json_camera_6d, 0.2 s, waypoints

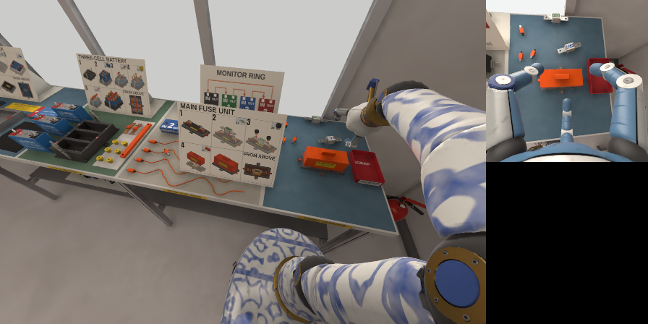R 357 -118 554, 25 -3 97, 77 61 -18, 80, tips 0 -48 147, 41 24 146, -41 24 146. Base. Camera 631, 0 -61 -79
{"arm": {"position": [0.357, -0.118, 0.554], "rotation": [0.589, -0.789, -0.175, 0.769, 0.614, -0.178], "gripper": 0.080, "thumb": [0.000, -0.048, 0.147], "index": [0.041, 0.024, 0.146], "middle": [-0.041, 0.024, 0.146]}, "base": [0.000, 0.000, 0.000]}

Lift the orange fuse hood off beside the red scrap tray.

{"arm": {"position": [0.357, -0.106, 0.570], "rotation": [0.589, -0.789, -0.176, 0.769, 0.614, -0.178], "gripper": 0.079, "thumb": [0.000, -0.048, 0.147], "index": [0.041, 0.024, 0.146], "middle": [-0.041, 0.024, 0.146]}, "base": [0.000, 0.000, 0.000]}
